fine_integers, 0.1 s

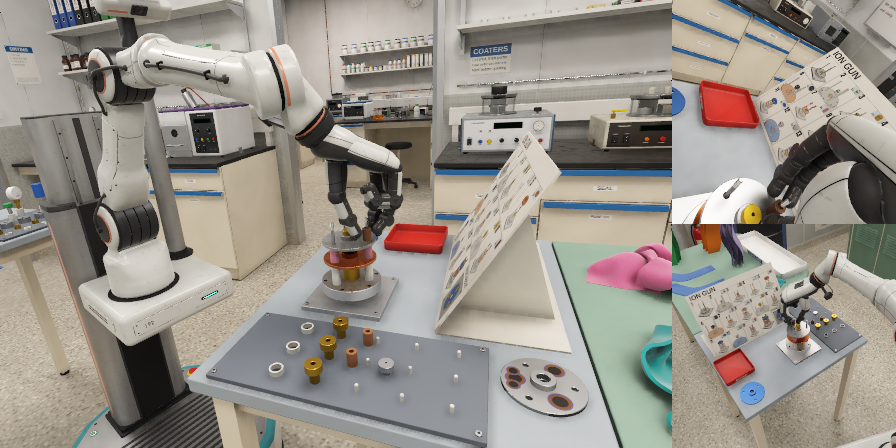R 651 188 140, 1 5 -100, 38 92 5, 17, tips 22 47 177, 34 86 178, 9 85 178, -14 57 93, -30 55 85. Base. Camera 1050 -327 373, -64 70 -33, 75 65 -7
65100,18781,13985,6068,30792,845,1672,2151,4741,17659,3390,8573,17829,906,8514,17756,-1388,5750,9276,-2989,5530,8476,0,0,0

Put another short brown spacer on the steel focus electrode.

65127,18793,15282,6068,30791,845,1671,2160,4701,17661,3391,8556,17832,908,8505,17759,-1394,5758,9320,-2989,5580,8434,6,-11,2
